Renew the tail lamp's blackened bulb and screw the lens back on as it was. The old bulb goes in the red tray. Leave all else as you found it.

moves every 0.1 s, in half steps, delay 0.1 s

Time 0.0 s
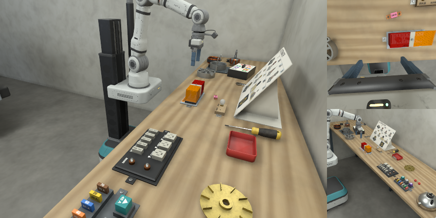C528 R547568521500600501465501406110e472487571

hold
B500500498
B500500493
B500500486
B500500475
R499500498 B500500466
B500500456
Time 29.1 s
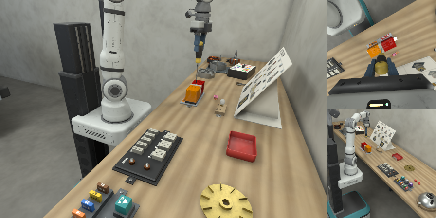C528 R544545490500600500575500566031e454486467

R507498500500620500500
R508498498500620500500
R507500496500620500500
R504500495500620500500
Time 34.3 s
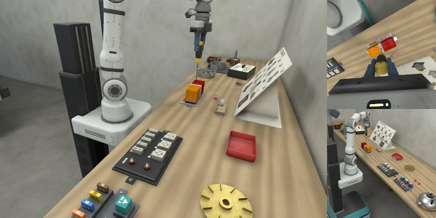C528 R544545489500600500575500566031e454486467

R506498499502620499500
R506500499500620500500
R506500499500620500500
R507500496500622500500
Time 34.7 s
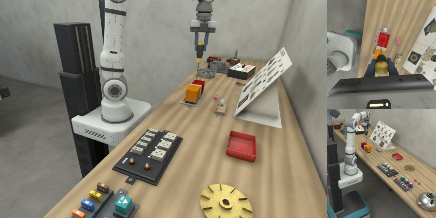C528 R546545490500600500599500485031e456486467

R505500493502622499500
R503500494502620499500
R500498493500620500500
R500498493500622500500
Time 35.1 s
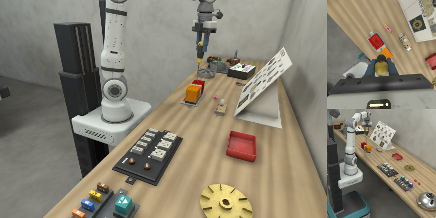C528 R547545488500600500550500413031e456486467

R499500494502622499500
R496500493502620499500
R494500494500620500500
R494500494500622500500
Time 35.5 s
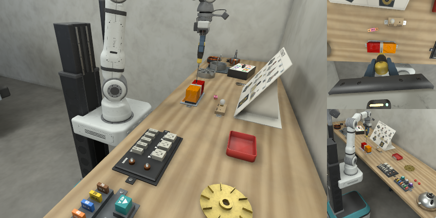C528 R546545487500600500464500407031e456486467

R494498497502622499500
R492498498502620499500
R493498500502620499500
R494500501500620500500
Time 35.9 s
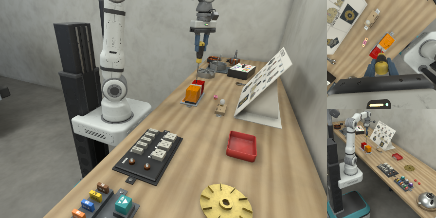C528 R545545486500600500405500469031e454486467

R492504502500614500500
R492508502500602500500
R494512501502562499500
R498516501500522500500
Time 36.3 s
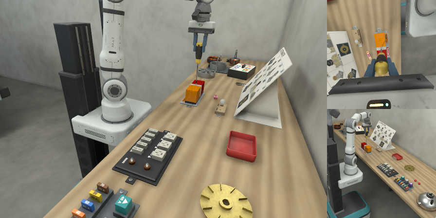C528 R544546487500600500413500549031e453485467

R500510500500504500500
hold
R500506500
hold
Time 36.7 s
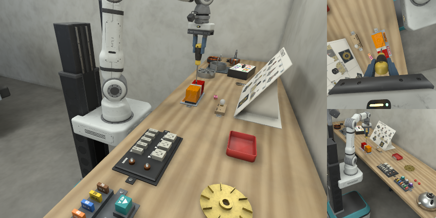C528 R543547487501600500419500558031e452485466

R500506500499492503500
R503506498499456503500
R506506499498416501500
R508506498498392501500
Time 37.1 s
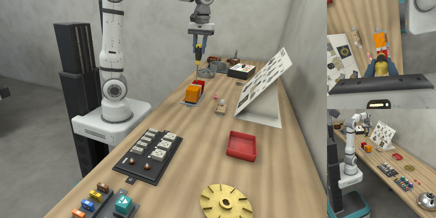C528 R544547486500600500408500540031e453485466

R509506499498382501500
R509506499501378502500
R510506501500376500500
R508506502500376500500
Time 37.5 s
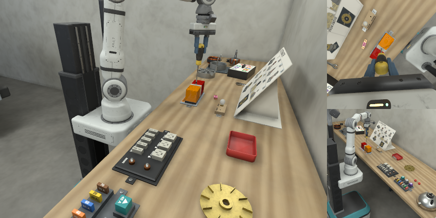C528 R545547486500600500410500457031e454486467

R507506505500378500500
R506506506500378500500
R504506507500376500500
R502506508500376500500
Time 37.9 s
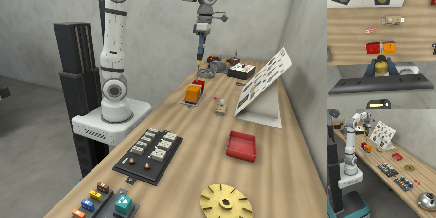C528 R547547487500600500476500403031e456486467

R502506508498376501500
R501506509498376501500
R498506508498378501500
R497506506500378500500
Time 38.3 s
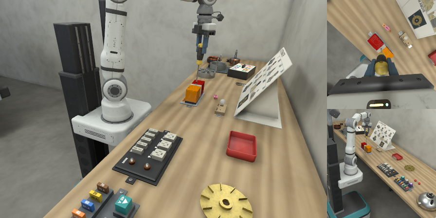C528 R547547489500600500561500421031e456486467

R496506505500376500500
R495506503498376501500
R495506503498376501500
R494506501500378500500
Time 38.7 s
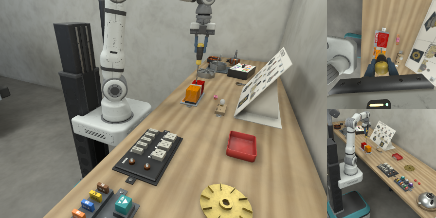C528 R545547490500600500600500498031e455486467

R493506500500378500500
R494506497500384500500
R496504498498396501500
R499494498500436500500
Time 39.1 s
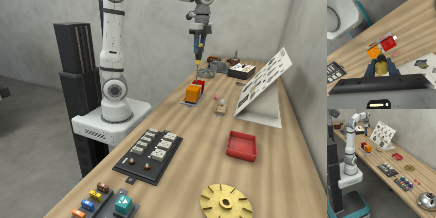C528 R544547489500600500568500574031e454485467

R500484500500482500500
R503484501500536500500
R504492502500580500500
R506498503502606499500
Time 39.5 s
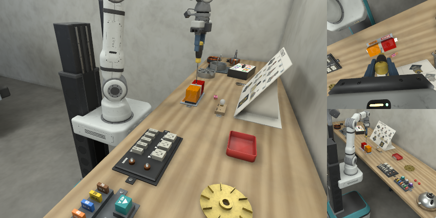C528 R544545489500600500569500573031e454486467

R505498501502618499500
R507498500502620499500
R509500499500620500500
R507500496501620502500
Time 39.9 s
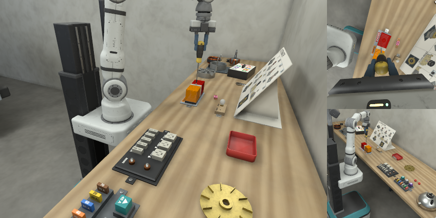C528 R546545490500600500600500496031e455486467

R504500495500622500500
R503500494502622499500
R503498494502620499500
R502498492500620500500
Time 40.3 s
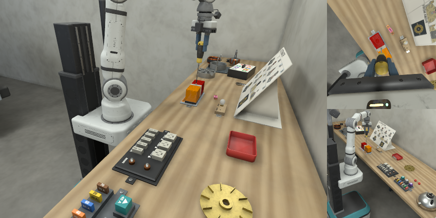C528 R547545489500600500559500419031e456486467

R500500493500622500500
R499500494502622499500
R496498493502620499500
R494500494500620500500
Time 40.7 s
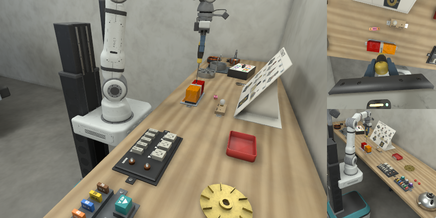C528 R547545487500600500474500403031e456486467

R495500496500622500500
R494498497502622499500
R492498498502620499500
R493500500502620499500
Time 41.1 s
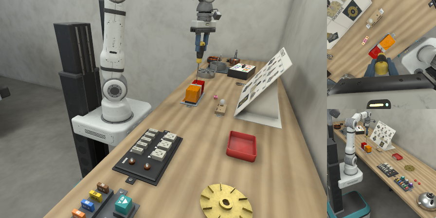C528 R545545486500600500409500459031e455486467

R494500501500620500500
R492502502500614500500
R492508502500602500500
R495514503502562499500
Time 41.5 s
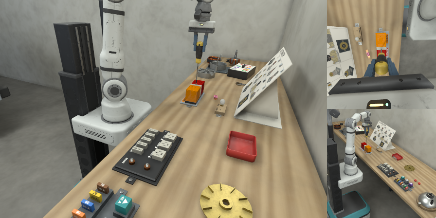C528 R544545487500600500409500542031e453485467

R498516501500522500500
R500510500500504500500
hold
hold
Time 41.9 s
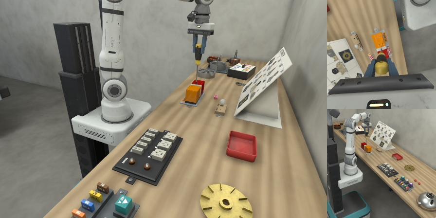C528 R543547487500600500419500558031e453485466

R502506499500470500500
R505506497498436501500
R508506498498406501500
R508506498498388501500
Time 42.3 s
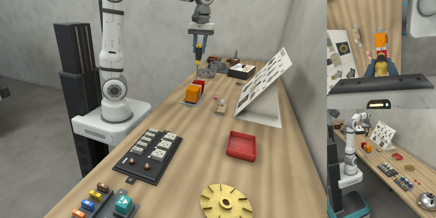C528 R544547486500600500405500532031e453485467

R509506499500380500500
R509506499500378500500
R508506502498376501500
R507506505498376501500
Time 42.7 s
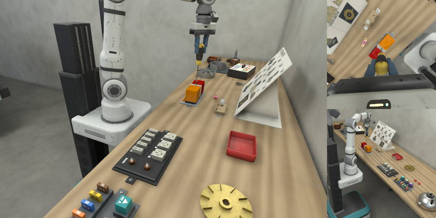C528 R546547486500600500415500448031e455486467

R507506505500376500500
R506506506501378502500
R504506507500378500500
R502506508500376500500
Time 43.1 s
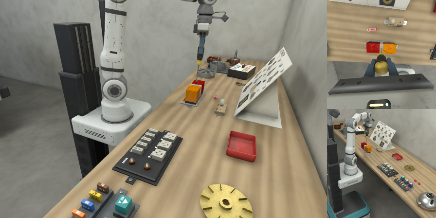C528 R547547487500600500486500401031e456486467

R501506509500376500500
R500506507498380501500
R498506508498396501500
R499504505500418500500
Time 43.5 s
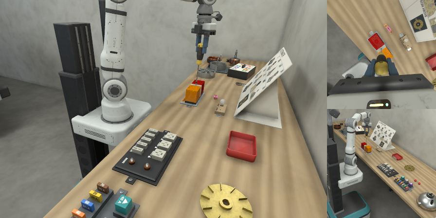C528 R547547489500600500567500426031e456486467

R499494503501452502500
R500484500501488502500
R502484499500526500500
R502492496500558500500
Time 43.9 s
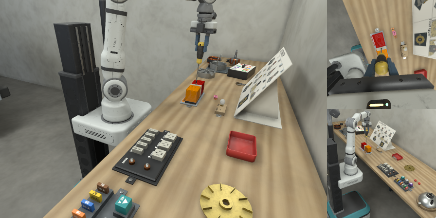C528 R546545489500600500583500444031e456486467

R502498496502590499500
R503498494502610499500
R499498491500618500500
R499500494500620500500
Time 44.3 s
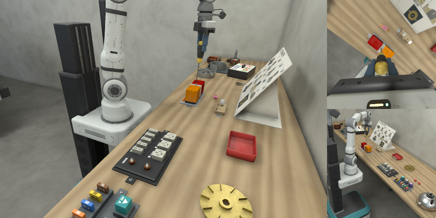C528 R547545488500600500529500404031e456486467

R497500495500622500500
R496498493502622499500
R496500493502620499500
R493500495500620500500
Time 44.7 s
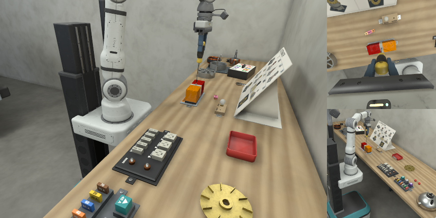C528 R546545487500600500444500417031e456486467

R492500498500620500500
R493498500502622499500
R493498500502622499500
R494500501500618500500
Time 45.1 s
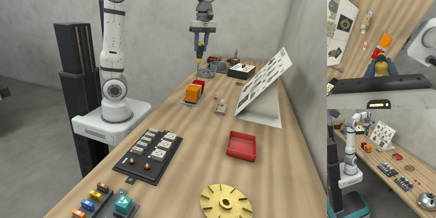C528 R545545486500600500400500492031e454486467

R493504504500600500500
R495508503500578500500
R496512500500544500500
R498516501500516500500
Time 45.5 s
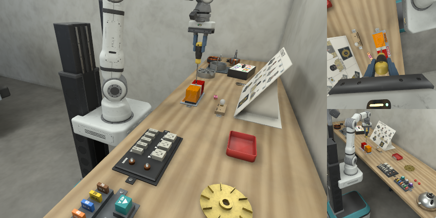C528 R544546487500600500417500556031e453485467

hold
hold
R500506500
hold
R500506500500494500500
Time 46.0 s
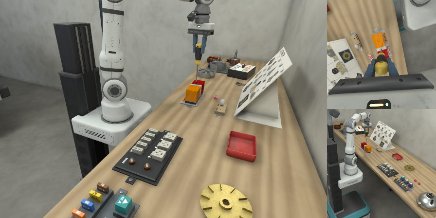C528 R543547487500600500419500558031e453485467

R503506498501464502500
R505506497499428503500
R508506498498400501500
R508506498500384500500
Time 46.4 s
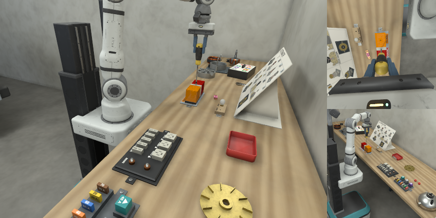C528 R544547486500600500404500527031e453485467

R509506499500378500500
R510506501498378501500
R509506504498376501500
R507506505500376500500
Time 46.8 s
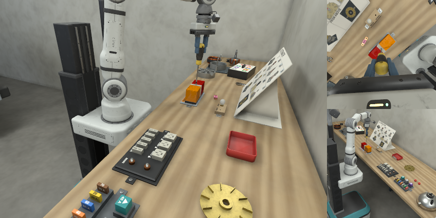C528 R546547486500600499418499443031e455486467

R505506504500376500500
R504506507500378500500
R504506507500378500500
R502506508499376503500
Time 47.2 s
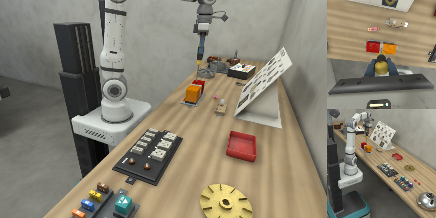C528 R547547487500600500492500400031e456486467

R501506509498376501500
R498506508500376500500
R497506506500376500500
R496506505499376503500
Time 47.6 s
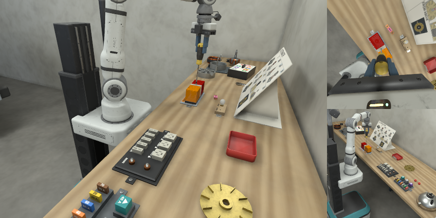C528 R546547489500600500573500432031e456486467

R496506505498378501500
R493506504500378500500
R491506501500376500500
R493506500499376503500
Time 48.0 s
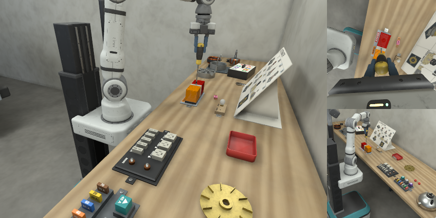C528 R545547490501600500599500514031e455486467

R494506497498376501500
R494506497498378501500
R495506496498390501500
R497506495499408503500
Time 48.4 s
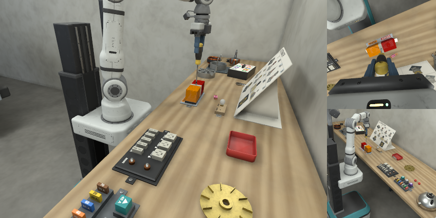C528 R544547489501600500553500585031e453485467

R500506496501444502500
hold
hold
hold
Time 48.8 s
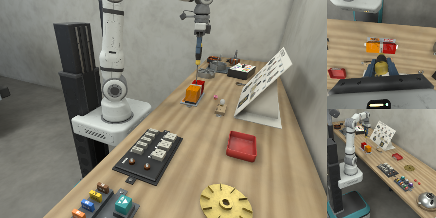C528 R543547489500600500522500597031e453485467

R500486500498500501500
R501470497499506503500
R501466490499524505500
R502474480496546509500
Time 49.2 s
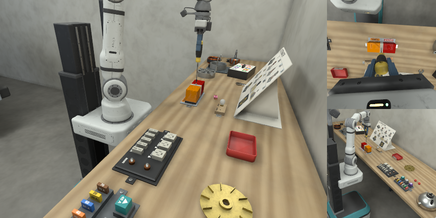C528 R543543488499600500526500597031e453486467

R500482465494566513500
R496486449491582517500
R487490429486596520500
R480494414481604518500
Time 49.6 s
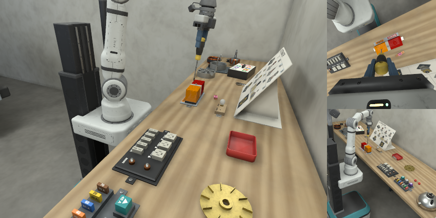C528 R543539480487599498570510570031e458486467

R473502402476604519500
R469508395472600519500
R468518394469596518500
R467528396463594517500
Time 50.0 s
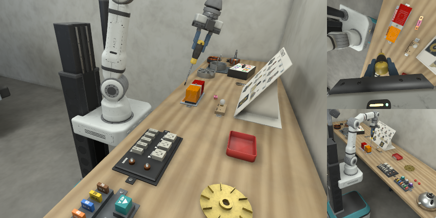C528 R537540459471596496596529500031e461486465

R467538396458594515500
R472550400455594514500
R478562411452592514500
R483570427451588515500
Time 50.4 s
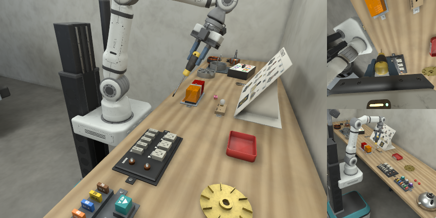C528 R531549438456590494567528431031e465487461

R490574448454574513500
R497574463461558509500
R499572478472540504500
R502568487483524503500
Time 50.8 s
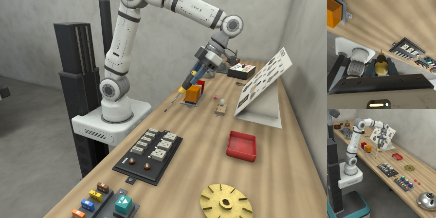C528 R529565427445583492522505403031e474490457

R510558497491512501500
R522548501497504499500
R536544507501500497500
R549550509501498495500
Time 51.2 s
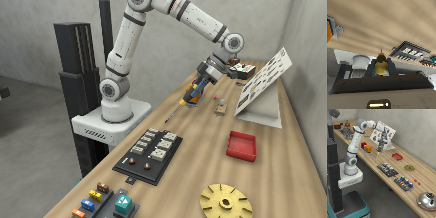C528 R532576426443582492514500401031e481492455

R553564508503498489500
R547570505502500487500
R538572506501500490500
R532574507501500490500
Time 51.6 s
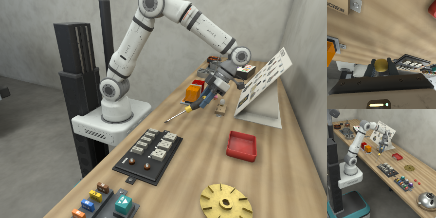C528 R542589428446584492514500401032e492497453

R524568505
R515558503502500492500
R510548501502500492500
R505536501502500492520
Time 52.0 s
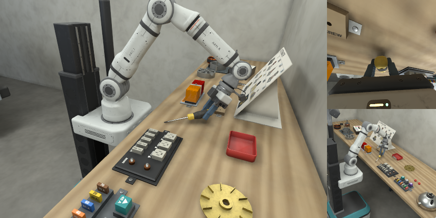C528 R546603428448585492514500401032e500502452

R501520502
hold
hold
hold
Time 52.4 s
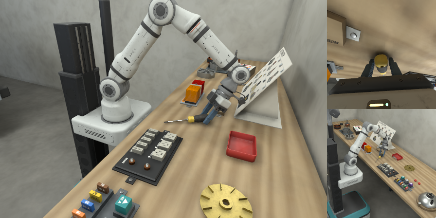C528 R547606428450586493514500401047e501503451

hold
hold
hold
R505480501
R511456503
